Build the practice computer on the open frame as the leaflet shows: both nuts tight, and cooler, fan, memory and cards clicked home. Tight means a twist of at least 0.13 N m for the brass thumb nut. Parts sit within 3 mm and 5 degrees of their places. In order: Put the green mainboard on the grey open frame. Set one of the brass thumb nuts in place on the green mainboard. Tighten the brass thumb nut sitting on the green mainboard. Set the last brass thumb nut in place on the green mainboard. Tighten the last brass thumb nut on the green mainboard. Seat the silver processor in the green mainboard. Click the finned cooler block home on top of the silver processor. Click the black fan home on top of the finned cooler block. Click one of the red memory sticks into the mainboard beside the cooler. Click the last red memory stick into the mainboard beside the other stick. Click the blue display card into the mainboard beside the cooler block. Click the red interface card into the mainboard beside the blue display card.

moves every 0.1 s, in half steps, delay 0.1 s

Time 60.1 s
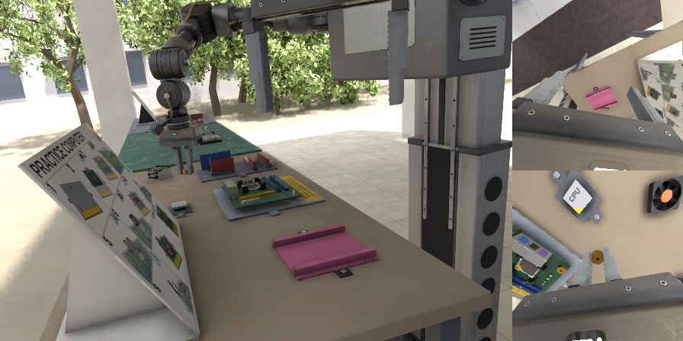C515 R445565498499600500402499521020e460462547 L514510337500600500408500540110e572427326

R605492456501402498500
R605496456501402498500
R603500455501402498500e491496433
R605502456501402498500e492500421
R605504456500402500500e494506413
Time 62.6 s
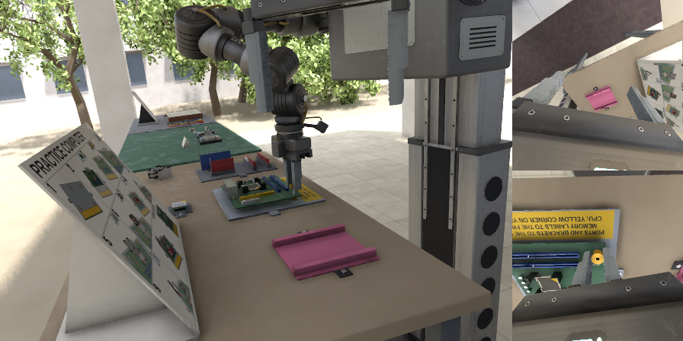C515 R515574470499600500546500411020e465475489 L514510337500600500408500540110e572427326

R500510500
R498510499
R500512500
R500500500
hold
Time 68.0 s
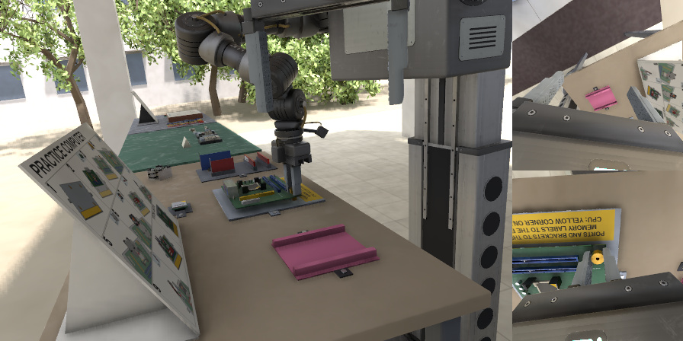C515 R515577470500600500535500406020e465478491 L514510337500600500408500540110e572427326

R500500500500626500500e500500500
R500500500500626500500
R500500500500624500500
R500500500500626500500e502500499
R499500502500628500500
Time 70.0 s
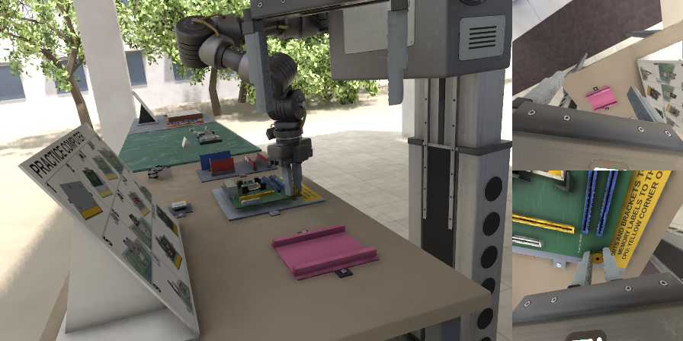C515 R514577470500600500589500546020e465480492 L514510337500600500408500540110e572427326

R500498500500620500510
R500498500500582500500
R500498500500530500500
R500500500500462500500
R500500500500408500500e501496496
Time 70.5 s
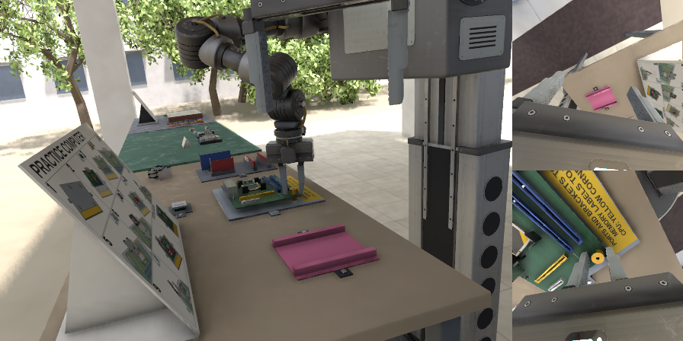C515 R514577470500600500598500478030e465480492 L514510337500600500408500540110e572427326

R500500500500378500500
R502500501500374500500
R502500501500374500500
R500500500500374500500e504496495
R500500500500372500500
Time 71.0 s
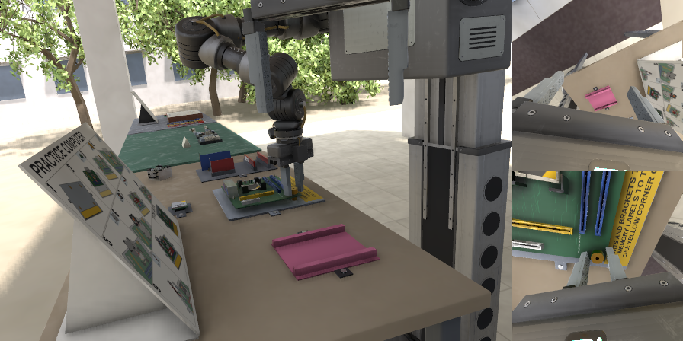C515 R515577470500600500565500576030e465480492 L514510337500600500408500540110e572427326

R500500500500374500500
R499500502500374500500
R499500502500374500500e501494496
R500500500500372500500
R500500500500374500500
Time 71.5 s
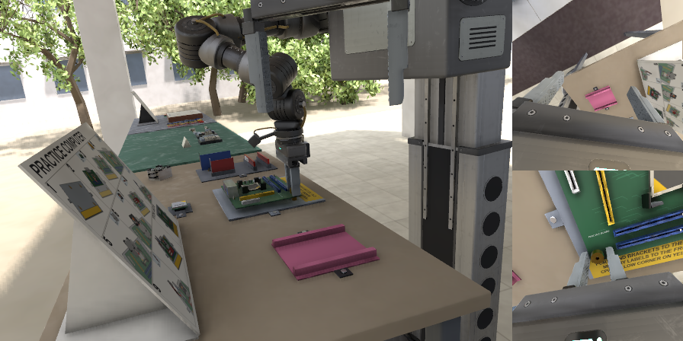C515 R515577470500600500470500595030e465480492 L514510337500600500408500540110e572427326

R500500500500376500500
R500500500500374500500e501496496
R500500500500374500500
R500500500500374500500
R500500500500374500500
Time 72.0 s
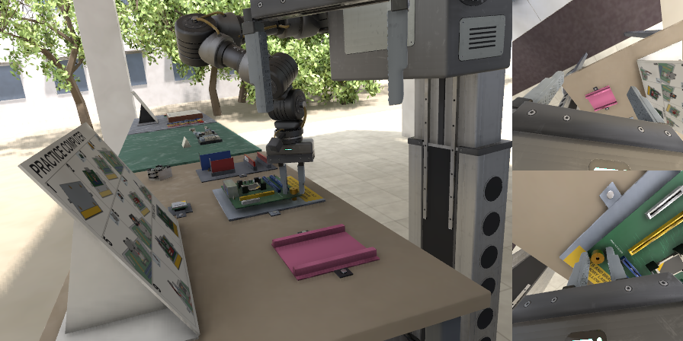C515 R514577470500600500401500513030e465479491 L514510337500600500408500540110e572427326

R500500500500376500500e498496499
R499500502500376500500
R500498500500372500500
R500500500500374500500
R500500500500374500500e501496498
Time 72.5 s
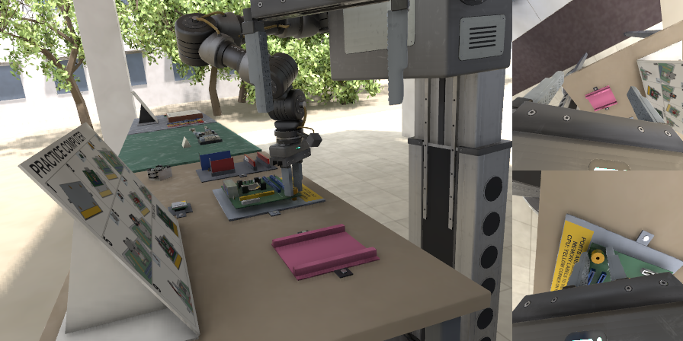C515 R514577470500600500445500417030e465479491 L514510337500600500408500540110e572427326

R500500500500374500500
R500498500500382500483
R500500500500422500500
hold
R500500500
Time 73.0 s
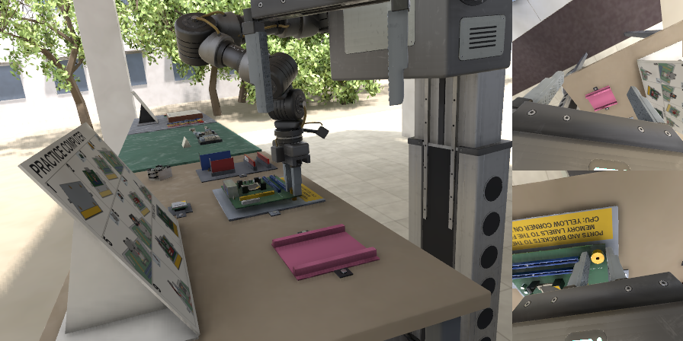C515 R514577470500600500540500408021e465479491 L514510337500600500408500540110e572427326

hold
hold
R500500500500548500500
R500500500500598500500e499494496
R500500500500622500500
R500500500500626500500
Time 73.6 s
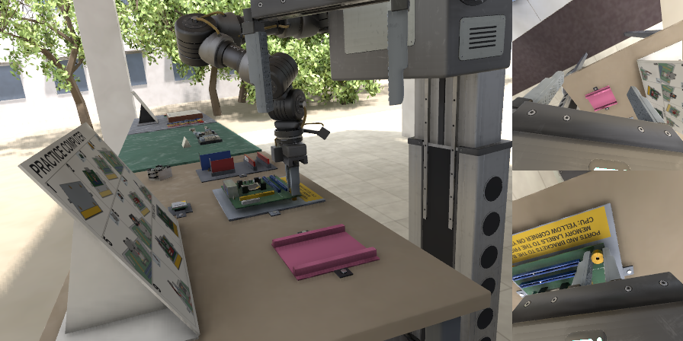C515 R514577470500600500500500400019e465478490 L514510337500600500408500540110e572427326

R500500500500628500500
R500500500500624500500
R500500500500626500500e500500500
R500500500500624500500
R500500500500626500500
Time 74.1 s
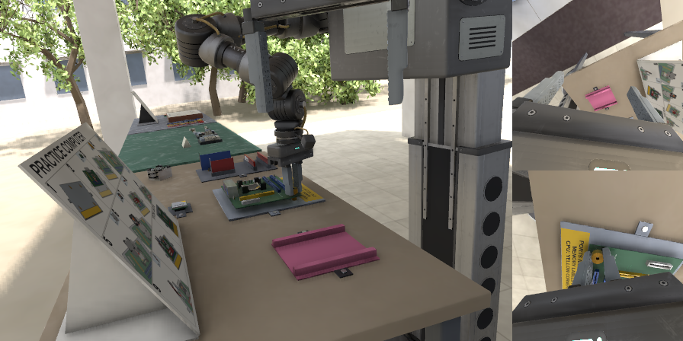C515 R514577470500600500415500447019e465479491 L514510337500600500408500540110e572427326

R500500500500626500500e502502501
R500500500500626500500
R500500500499626502500
R500500500499626502500e501500496
R500500500500626500500
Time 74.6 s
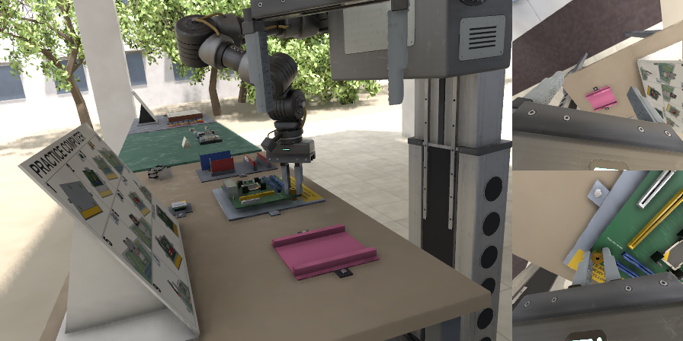C515 R514577470500600500422500562019e465480492 L514510337500600500408500540110e572427326

R500500500500626500500
R500500500500626500500e501496498
R500500500500626500500
R500500500499624502500
R500498500499626502500
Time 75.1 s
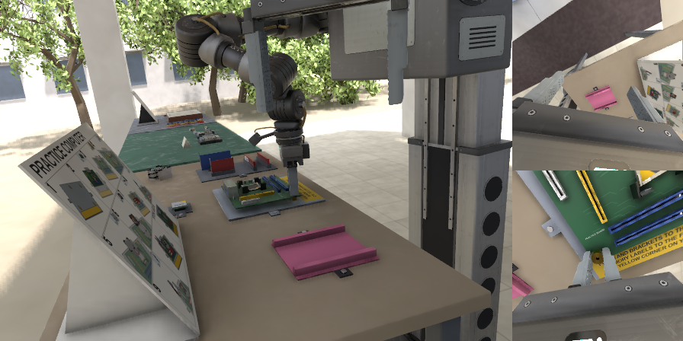C515 R514577470500600500511500599019e465479492 L514510337500600500408500540110e572427326

R500498500500626500500
R500498500500624500500e500498500
R500498500500626500500
R500498500498624499500
R500498500498620499510e499498504
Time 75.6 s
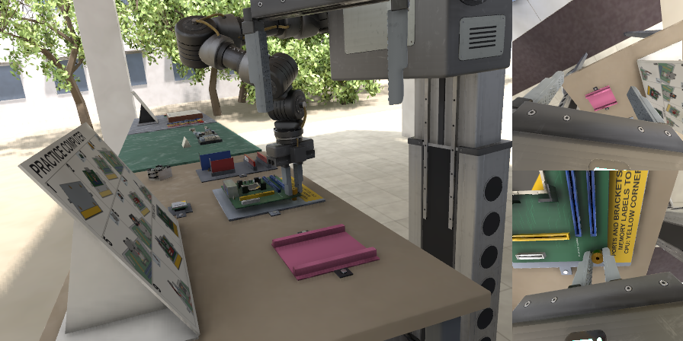C515 R514577470500600500594500535019e465480492 L514510337500600500408500540110e572427326

R500498500500580500500
R500498500500530500500
R500498500500462500500
R500500500500408500500
R501502502500380500500
